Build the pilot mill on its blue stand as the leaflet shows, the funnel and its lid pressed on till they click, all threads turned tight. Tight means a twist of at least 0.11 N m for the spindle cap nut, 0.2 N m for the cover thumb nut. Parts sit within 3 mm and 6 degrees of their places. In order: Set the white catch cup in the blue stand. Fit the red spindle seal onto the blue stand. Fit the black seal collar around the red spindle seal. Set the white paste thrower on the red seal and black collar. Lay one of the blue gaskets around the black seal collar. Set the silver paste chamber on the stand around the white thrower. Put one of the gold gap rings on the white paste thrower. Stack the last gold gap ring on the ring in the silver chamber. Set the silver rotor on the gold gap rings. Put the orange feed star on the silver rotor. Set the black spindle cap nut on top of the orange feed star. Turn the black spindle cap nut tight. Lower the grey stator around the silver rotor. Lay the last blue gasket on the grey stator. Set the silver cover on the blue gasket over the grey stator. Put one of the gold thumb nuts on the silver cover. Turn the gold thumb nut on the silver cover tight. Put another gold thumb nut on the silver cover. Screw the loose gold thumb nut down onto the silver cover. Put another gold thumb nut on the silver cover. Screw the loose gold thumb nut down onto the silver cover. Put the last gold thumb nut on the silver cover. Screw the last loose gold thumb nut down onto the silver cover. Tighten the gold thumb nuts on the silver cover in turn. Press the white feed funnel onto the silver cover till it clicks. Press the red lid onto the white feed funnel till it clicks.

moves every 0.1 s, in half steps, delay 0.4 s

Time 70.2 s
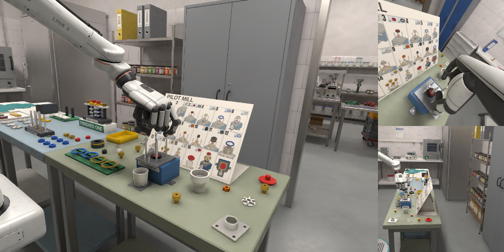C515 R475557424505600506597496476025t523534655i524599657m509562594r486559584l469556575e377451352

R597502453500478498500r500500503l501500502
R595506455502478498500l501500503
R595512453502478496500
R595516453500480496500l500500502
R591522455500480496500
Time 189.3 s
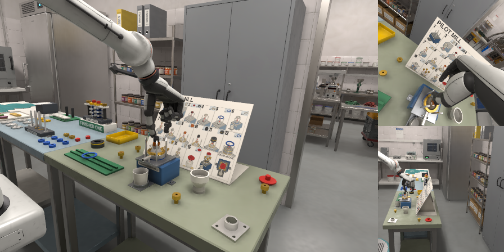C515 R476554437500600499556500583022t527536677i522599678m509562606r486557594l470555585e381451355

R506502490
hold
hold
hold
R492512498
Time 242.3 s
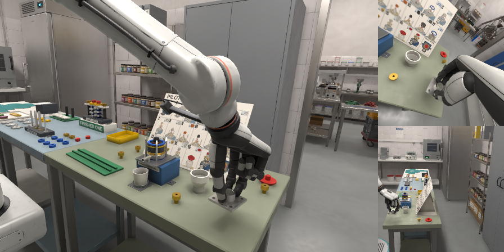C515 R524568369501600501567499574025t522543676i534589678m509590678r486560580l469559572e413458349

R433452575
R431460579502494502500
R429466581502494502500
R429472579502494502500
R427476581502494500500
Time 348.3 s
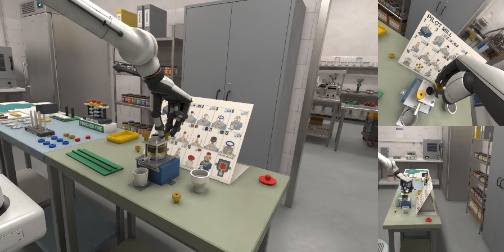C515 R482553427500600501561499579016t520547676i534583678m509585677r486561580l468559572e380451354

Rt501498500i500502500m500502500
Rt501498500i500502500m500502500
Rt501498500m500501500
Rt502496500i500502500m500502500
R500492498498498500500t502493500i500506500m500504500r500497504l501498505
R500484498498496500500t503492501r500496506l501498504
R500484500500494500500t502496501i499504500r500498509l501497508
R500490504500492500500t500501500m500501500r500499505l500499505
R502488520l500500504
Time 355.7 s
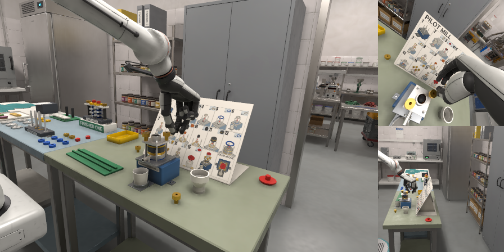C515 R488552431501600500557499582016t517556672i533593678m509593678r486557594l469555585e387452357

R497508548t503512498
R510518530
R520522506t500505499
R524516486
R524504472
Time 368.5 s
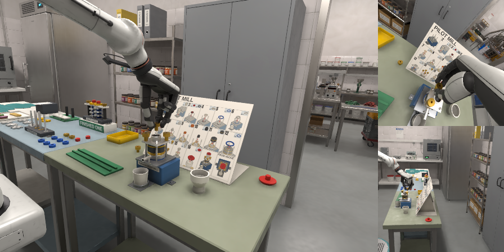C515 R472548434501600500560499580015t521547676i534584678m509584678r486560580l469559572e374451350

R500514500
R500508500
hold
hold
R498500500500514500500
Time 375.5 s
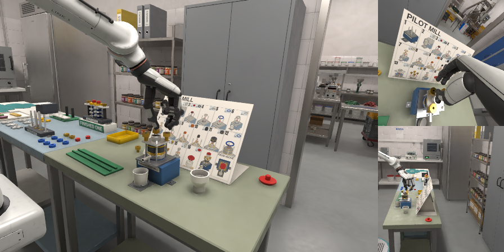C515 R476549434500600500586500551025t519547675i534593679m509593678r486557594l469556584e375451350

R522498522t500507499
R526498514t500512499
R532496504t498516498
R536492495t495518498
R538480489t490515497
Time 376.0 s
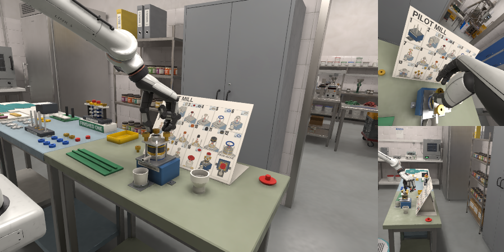C515 R475554438499600499586501551041t521531677i534593679m509593678r486557594l469556584e378451353

R518474476t486509498
R483478466t495499500
R465486465t501494501
R478492480t503492501
R494500494
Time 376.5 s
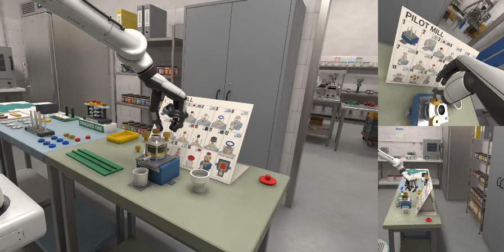C515 R482552440499600499587501550026t524546676i534593679m509593678r486557594l469556584e383451357

hold
hold
hold
R480504500
R462512499
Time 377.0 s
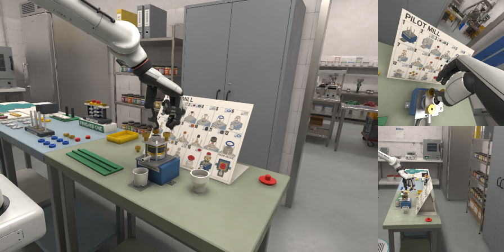C515 R478549434500600500586500551031t521541676i534593679m509593678r486557594l469556584e376451352

R470518504
R492522512
R510518520
R518506526
R522500522
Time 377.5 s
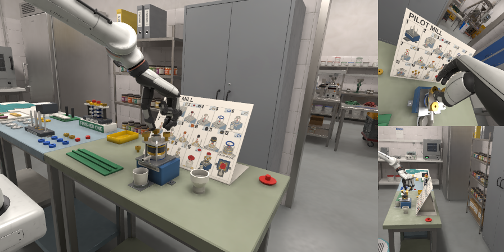C515 R474550434500600500586500551032t521540676i534593679m509593678r486557594l469556584e375451350

R526498518t501509499
R530496508t499513499
R536494499t496517498
R536484489t492517497
R530474482t487512497
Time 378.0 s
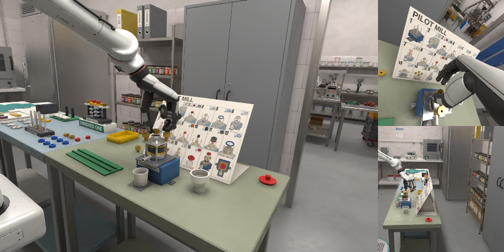C515 R475554439499600499586501550042t522530678i534593679m509593678r486557594l469556584e379451354

R498474470t489504498
R465484463t499495501
R448498471t502492502
R452508489t503493502
R472520504t502495501
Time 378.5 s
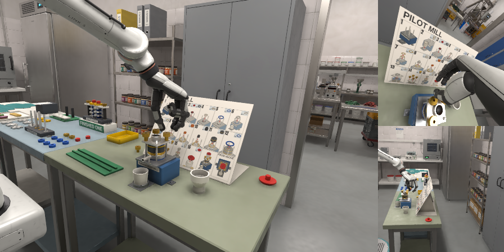C515 R483551439499600499586501550025t521547675i534593679m509593678r486557594l469556584e382451357

R494524514t501498500
R510518522
R518506526
R522500522t501504499
R526498518t501509499
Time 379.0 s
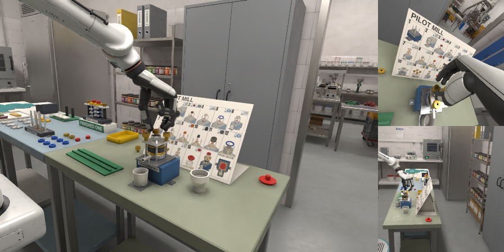C515 R473551434500600500586500551031t521541677i534593679m509593678r486557594l469556584e374451350

R530496508t499514498
R534494499t496517498
R536484491t492517497
R530474482t487512497
R500474468t488505498
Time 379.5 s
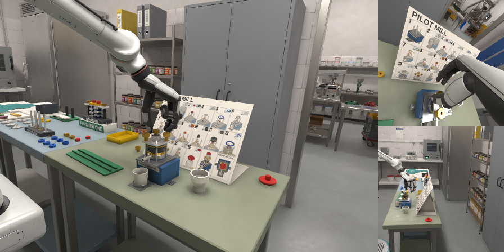C515 R476554440499600499586501550044t525528678i534593679m509593678r486557594l469556584e380451355

R465484463t499496501
R448496473t502492502
R454508489t503493502
R472520504
R494524514
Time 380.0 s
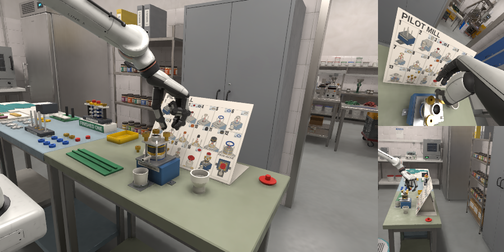C515 R482550437499600500586501550024t519548675i534593679m509593678r486557594l469556584e381451355

R510518520t500499500
R518506526
R522500524t501504499
R526498518t502509498
R530496508t500514498
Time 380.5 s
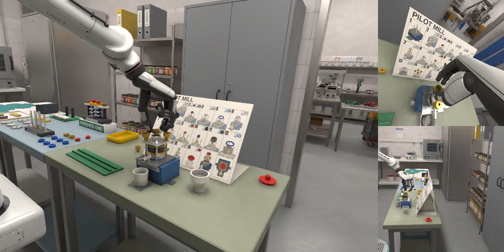C515 R473553435500600500586500551032t521540677i534593679m509593678r486557594l469556584e375451350

R534494499t497518497
R536482491t492518497
R532472482t487514497
R498474468t488504499
R465484463t499495501
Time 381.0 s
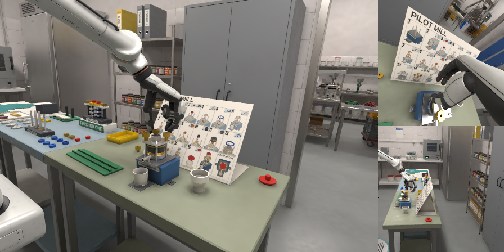C515 R477554441499600499587502550042t529530678i534593679m509593678r486557594l469556584e381451356

R450498473t502492502
R454510489
R472520504
R492524514
R508516522t501499500
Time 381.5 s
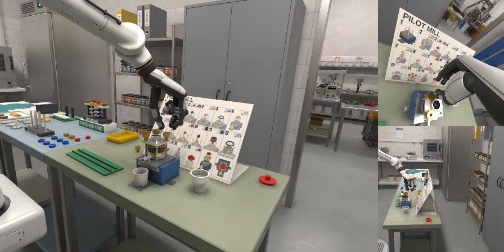C515 R479549435499600500586501550025t518547675i534593679m509593678r486557594l469556584e378451353

R518504526
R522500524
R526498518t501509499
R530498508t499513498
R534494497t496517497
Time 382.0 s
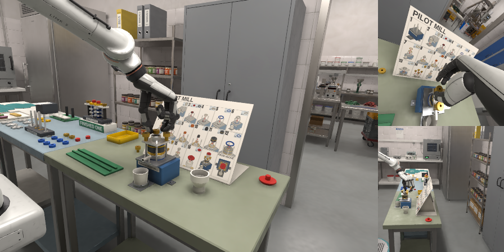C515 R473553436500600499586501551035t520536677i534593679m509593678r486557594l469556584e377451352

R536484491t492517497
R530474482t487512497
R500474468t487505498
R469482464t499495501
R468492474t502492502
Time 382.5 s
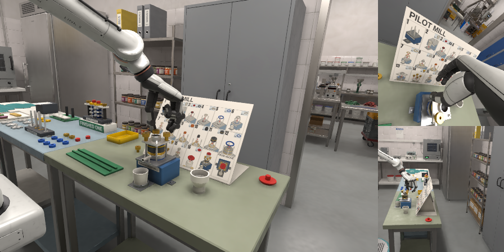C515 R479553441499600500587501550035t531537677i534593679m509593678r486557594l469556584e382451356

Rt503493502
hold
hold
hold
hold
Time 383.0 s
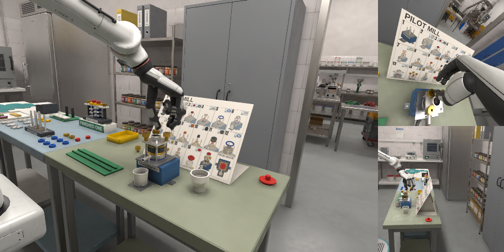C515 R478549434500600500586500550028t520543676i534593679m509593678r486557594l469556584e377451352

R480504498
R462510497
R470518504
R492524512
R510518520
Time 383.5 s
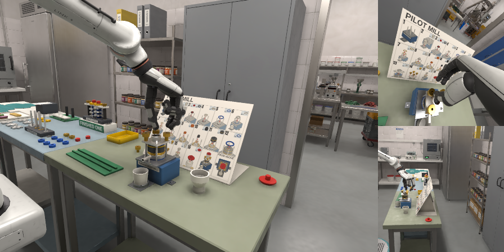C515 R478549434500600500586501551031t521540677i534593679m509593678r486557594l469556584e377451352

R518504526
R522498522t501504499
R526498518t502509499
R530498508t500514498
R536494499t497518497
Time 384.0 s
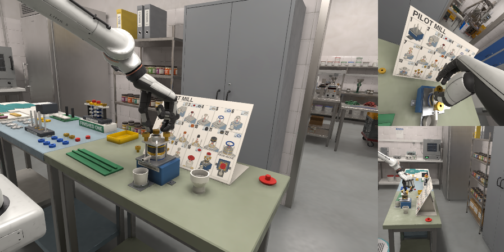C515 R474553436500600499586501551035t520536677i534593679m509593678r486557594l469556584e377451352

R538484491t492518496
R530474482t487514497
R498474468t486506498
R465484463t498496501
R450496473t502492502
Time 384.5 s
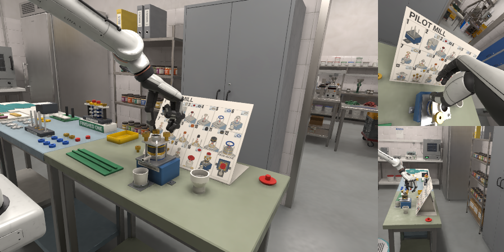C515 R479553441499600499587501550036t532535678i534593679m509593678r486557594l469556584e382451356

R454508489t503492502
R472520504
R492524512
R508518520
R518504526
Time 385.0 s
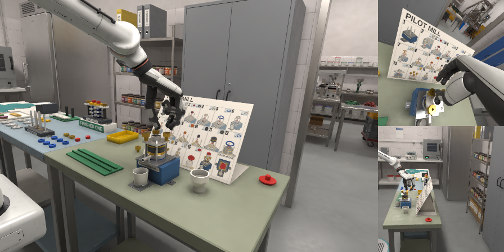C515 R477549434500600500586500551028t519544676i534593679m509593678r486557594l469556584e376451351

R522498524
R526498518t502509499
R530496508t502514498
R536494503t501521497
R538484497t499527496
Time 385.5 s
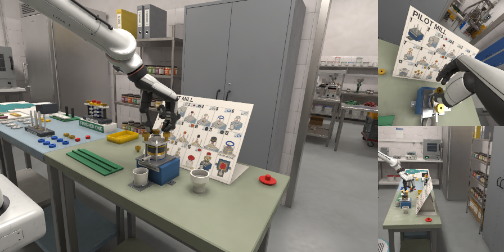C515 R474554438499600499586501551040t520532678i534593679m509593678r486557594l469556584e378451353

R536472491t496533495
R512470478t492540493
R485474466t489544492
R466498471t488539490
R464504489t493529491
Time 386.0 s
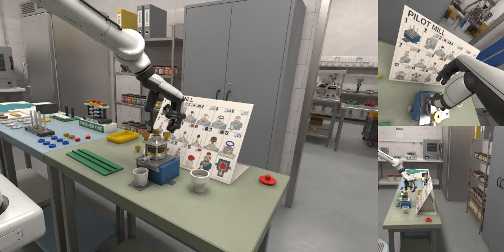C515 R479553439498600499587502550055t529517679i534593679m509593678r486557594l469556584e382451356

R472520504t499491503
R490522512t502479507
R508518520t503478507
R514520524t505477506
R516522524t508479506
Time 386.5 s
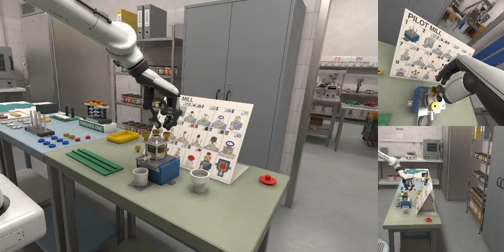C515 R474550434500600500586500550009t519563670i534593679m509593678r486557594l469556584e374451350

R516524518t512482505
R518524508t515486504
R522524498t517491502
R524514494t518495501
R520502488t516501501
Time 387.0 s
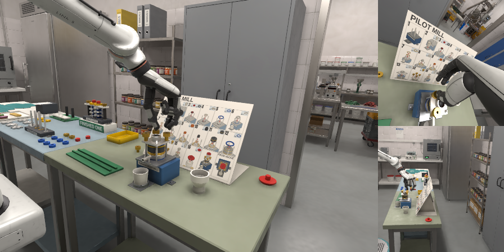C515 R477550439500600499586500551029t512543675i534593679m509593678r486557594l469556584e379451354

R492496476t513506500
R465494465t508509499
R450498473t504507499
R454506489t494506499
R474520504t491504499
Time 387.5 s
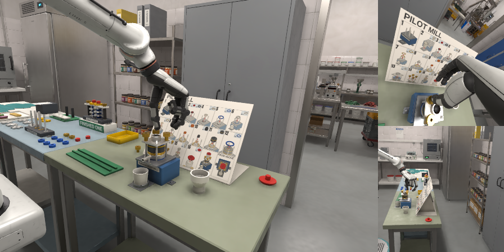C515 R482550439498600498586503551045t524527678i534593679m509593678r486557594l469556584e383451357

R492524512t492502500
R510518520t495501500
R518504524
R522500522t499503499
R526498518t500509498
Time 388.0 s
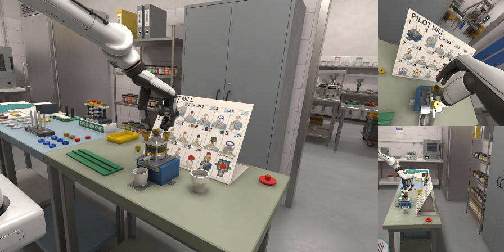C515 R473551434500600500586500551033t526539677i534593679m509593678r486557594l469556584e374451350

R530498510t501515498
R536494501t500520497
R538484495t498526496
R540474493t495532495
R532472484t491539493
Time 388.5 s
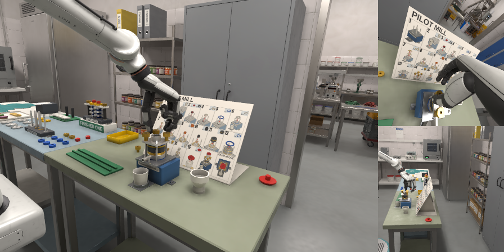C515 R476553439499600499586502550046t521525678i534593679m509593678r486557594l469556584e380451355

R524474476t489544492
R518490478t487542491
Rt489543489
Rt498520494
Rt500486504
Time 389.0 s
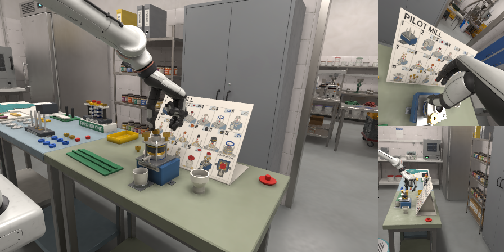C515 R480551439498600500587502550052t533519679i534593679m509593678r486557594l469556584e381451356

Rt503477507
Rt503481506
R498498498
R496498498t501496501
hold
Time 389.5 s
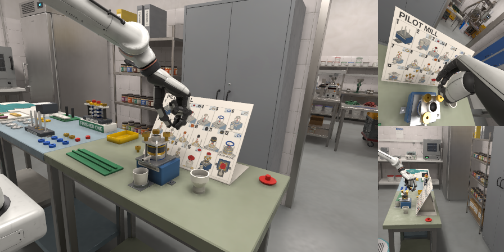C515 R484549436499600500586501550008t518563670i534593679m509593678r486557594l469556584e381451355

hold
R500500498
hold
R498494502500498500500t500501500i500499500m500499500
R492482508498494498500
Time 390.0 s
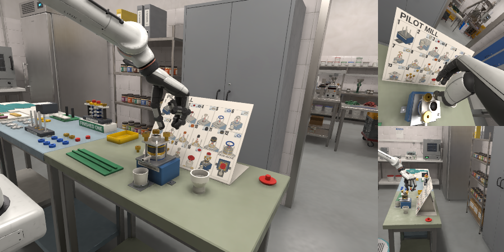C515 R483549436500600500586501551032t521540677i534593679m509593678r486557594l469556584e380451355

R480474522496492496500
R463474541494488496500
R449484559492484496500
R441494571490480494500
R437502577492480492500
R435512575492480494500
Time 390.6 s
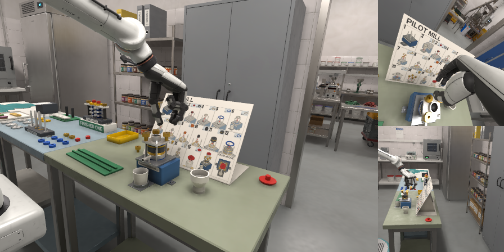C515 R480545439502600498584500555030t521541677i534592679m509592678r486557594l469556584e379451354

R435520573492478494500
R437526573494478492500
R437534571494478492500
R439544567494480492500
R445558561496480492500
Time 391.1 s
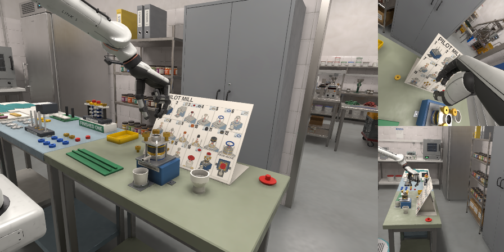C515 R464545458510599489572501569030t521541677i534592679m509592678r486557594l469556584e381451357

R453570551496478492500
R465576537496480494500
R478578524498484494500
R486568512500488496500
R494546502500494498500
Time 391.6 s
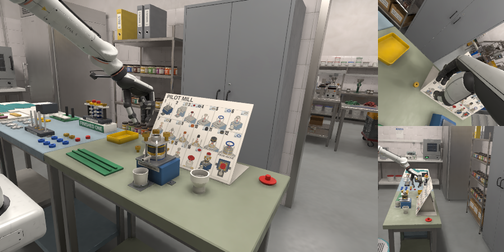C515 R449557477521597485557500582030t521541677i534592679m509592678r486557594l469556584e384453368

R498528498
R500510498
hold
hold
hold
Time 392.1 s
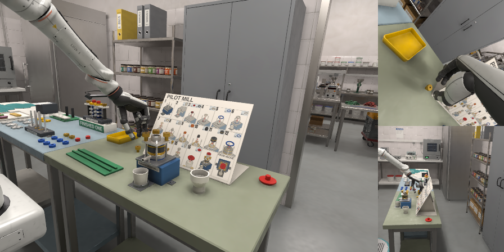C515 R444575482528595484547501588030t521541677i534592679m509592678r486557594l469556584e387455379

hold
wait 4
R504498496
hold
hold
hold
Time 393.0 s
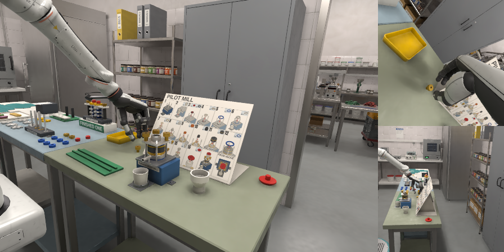C515 R444575482527595485548500588030t521541677i534592679m509592678r486557594l469556584e387456379

R502516498
R502534498
R502548498
R502546498
R500536496
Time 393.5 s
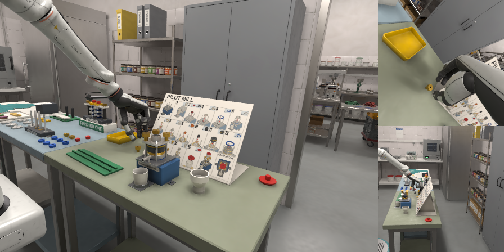C515 R445575482527595485548500588030t521541677i534592679m509592678r486557594l469556584e387456379

R500522498
R500508498
hold
hold
Rt500503500i500495500m500497500
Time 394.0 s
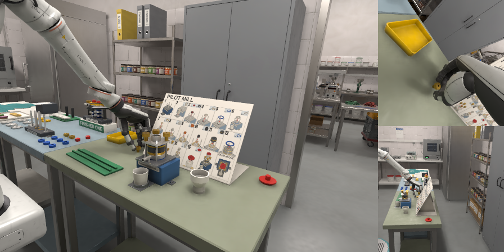C515 R445587482527595485548501588030t521541677i534592679m509592678r486557594l469556584e389458385

Rt500506500i500493500m500495500
Ri500493500m500495500
Rt500505500i500493500m500494500
Rt500500499i499498499m500495500
Ri499499499m500494500
Rm500494500
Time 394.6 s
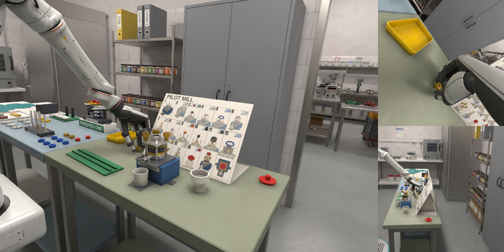C515 R445588482527595485548500588024t522543677i534588679m509590678r486557594l469556584e390458386

Rt500504499i500497499m500499499
Rt501509498i500495498m500499498r500500497l501500498
Rt501511498i499494499m500499498r500500496l501501496
Rm500497499r500500496
Rr500500496l501501496
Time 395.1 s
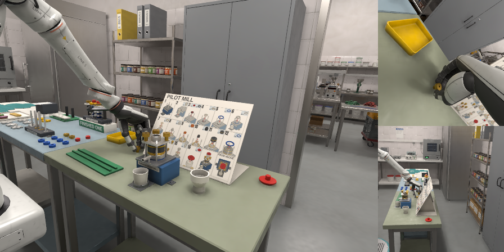C515 R445588482527595485548500588018t521543676i534585678m509581679r486557594l469556584e390458386

Ri499494498r500500496l501501497
Rm500497498r500500496l500501497
Rr499501496l500501497
R500498498t502509498i499494498r499501496l500501497
R500488498t502510498m500497499r500501496l500501497
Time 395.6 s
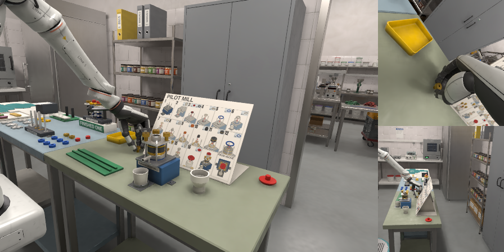C515 R445588482527595485548500588016t521546676i534585679m509582678r486557589l470557580e390458386

R500476498r500501497l500501497
R502458496502506500500t502510497i498493498r500501497
R504440490500514500500m499496498r499502498
R508422482500520500500t502511497
R512408470500522500500t502512497i499492497m500495498r499502499
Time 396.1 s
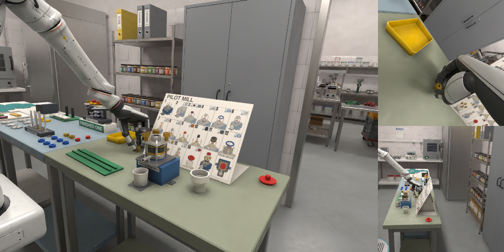C515 R445587482527595485548500588016t521546677i534584678m509582677r486558583l469559575e390458385

R521410454498524500500
R527416444498526500500
R533424432498526500500
R537434425498526500500
R539444417498526500500
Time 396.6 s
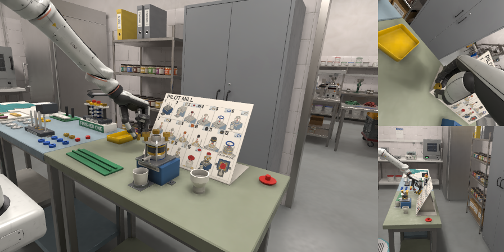C515 R447570478525595482559499581015t521546676i534585679m509582677r485560580l469560572e386455376

R539452417498526500500
R541456413498526500500
R543462411496526500500
R543470407496526500500
R545478407498526498500
